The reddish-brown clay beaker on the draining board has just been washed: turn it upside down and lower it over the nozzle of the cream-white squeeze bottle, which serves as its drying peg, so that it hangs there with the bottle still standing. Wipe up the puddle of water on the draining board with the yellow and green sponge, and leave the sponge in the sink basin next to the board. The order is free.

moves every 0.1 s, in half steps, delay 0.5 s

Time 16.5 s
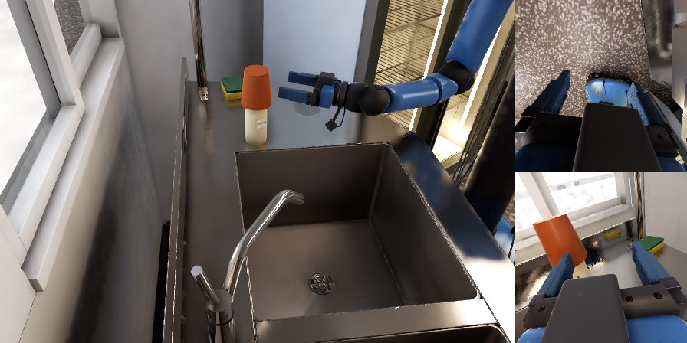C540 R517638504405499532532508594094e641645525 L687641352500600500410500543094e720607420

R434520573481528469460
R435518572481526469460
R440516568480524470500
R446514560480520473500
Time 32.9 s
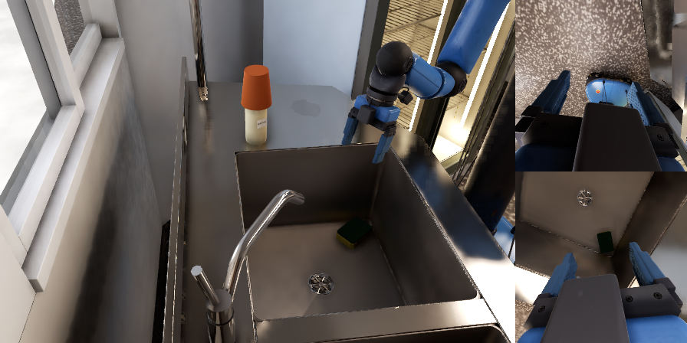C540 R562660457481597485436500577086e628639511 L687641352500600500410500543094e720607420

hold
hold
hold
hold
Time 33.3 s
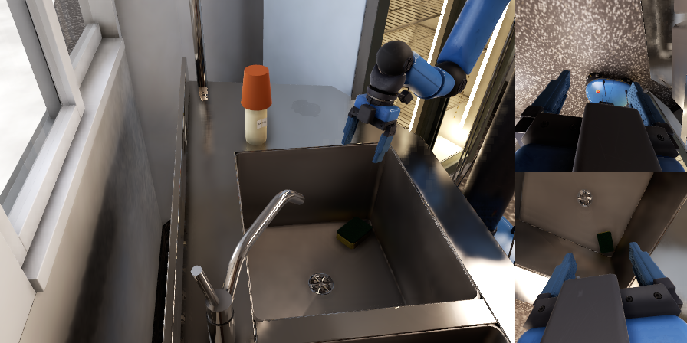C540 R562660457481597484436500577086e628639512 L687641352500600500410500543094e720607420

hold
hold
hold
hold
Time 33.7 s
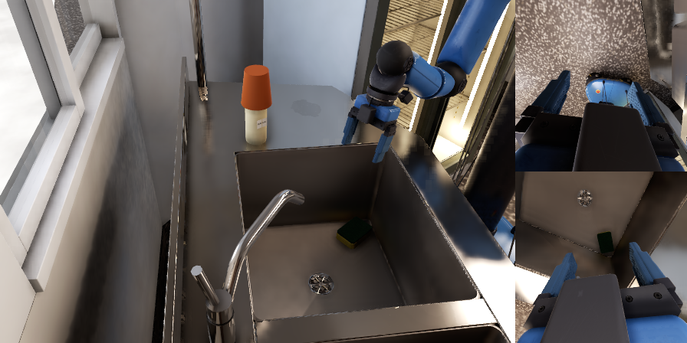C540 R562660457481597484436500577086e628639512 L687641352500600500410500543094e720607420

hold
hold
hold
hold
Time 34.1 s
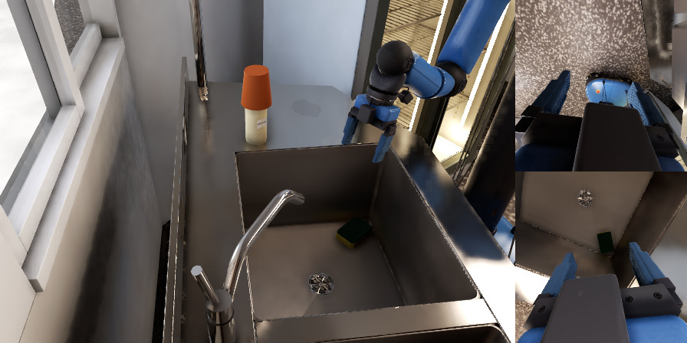C540 R562660457481597484436500577086e628639512 L687641352500600500410500543094e720607420

hold
hold
hold
hold
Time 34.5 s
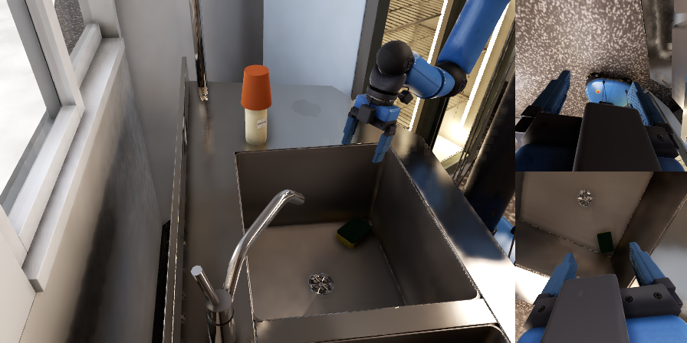C540 R562660457481597484436500577086e628639512 L687641352500600500410500543094e720607420

done
